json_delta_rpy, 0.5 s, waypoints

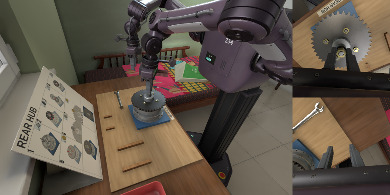R 424 -302 169, 0 0 -100, -50 -86 0, 36. L 422 -52 166, 0 0 -100, 58 81 -1, 21. Base. Camera 633 459 552, -28 -74 -61, -94 34 2

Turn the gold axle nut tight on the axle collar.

{"right": {"position": {"x": 0.2, "y": -0.2, "z": -0.3}}, "left": {"position": {"x": 0.4, "y": -0.4, "z": 0.4}, "rotation": {"roll": 0.2, "pitch": 0.1, "yaw": -17.9}, "grip": 0.08}, "base": {"forward": 0.1, "left": 0.0, "turn_left": 0.0}}
